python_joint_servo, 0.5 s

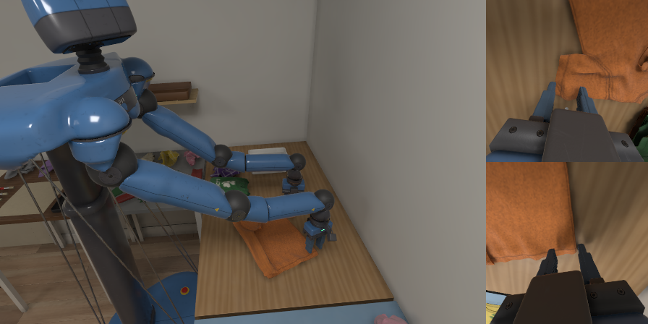R joints -9 47 37 -1 -88 -99, 663 -127 39, -6 -2 -100, 95 31 -7, 38. L joints -8 43 46 0 -93 -94, 648 137 39, -7 2 -100, -97 21 7, 39. Torso joints 644. Camera 326 -835 895, 10 84 -53, 99 -14 -5
right.servo_j([-0.155, 0.827, 0.648, -0.010, -1.542, -1.730])
right.gripper.move(0.038)
left.servo_j([-0.140, 0.747, 0.802, -0.005, -1.623, -1.647])
left.gripper.move(0.039)
torso.move(0.644)

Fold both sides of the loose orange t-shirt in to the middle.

right.servo_j([-0.153, 0.866, 0.507, -0.010, -1.438, -1.731])
left.servo_j([-0.141, 0.765, 0.703, -0.005, -1.541, -1.646])
torso.move(0.641)
